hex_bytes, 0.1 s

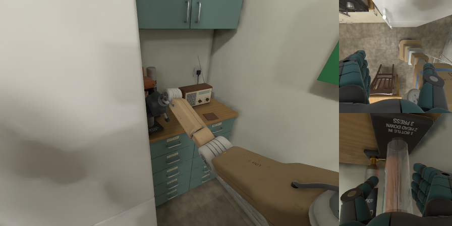R -130 432 768, -54 59 60, -74 0 -67, 97, tips 0 -64 180, 43 59 183, 14 59 183, -14 59 183, -43 59 183. L -417 118 -1, 0 100 0, 90 0 43, 156, tips 0 97 180, 43 -93 183, 14 -93 183, -14 -93 183, -43 -93 183. Camera 577, 0 52 86, 100 0 0

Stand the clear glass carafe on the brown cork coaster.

8008008008008008008648008198008007EB8008007EB8008007EB8008007EB800800800800800800800000800800800800800800800800800800800800800800800
